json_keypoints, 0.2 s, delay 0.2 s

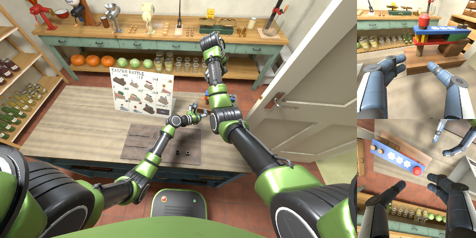R 739 -169 273, 0 0 -100, -39 92 0, 44, tips 0 -31 146, 12 30 147, -12 30 147. L 639 -104 124, 85 -40 -34, -43 -90 -1, 44, tips 0 31 145, 12 -29 146, -12 -30 147. Base. Camera 105 4 820, 54 3 -84, 6 -100 0
{"right": {"points": [738.8, -168.9, 392.9, 751.5, -198.3, 272.9, 726.8, -139.4, 272.8], "thumb": [0.0, -31.1, 145.8], "index": [11.5, 29.8, 146.8], "middle": [-11.5, 29.9, 146.6]}, "left": {"points": [536.3, -55.7, 164.5, 625.0, -132.4, 123.5, 652.1, -74.7, 123.8], "thumb": [0.0, 31.2, 145.4], "index": [11.5, -29.4, 146.1], "middle": [-11.5, -29.8, 146.9]}, "base": [0.0, 0.0, 0.000]}

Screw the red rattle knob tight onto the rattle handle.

{"done": true}
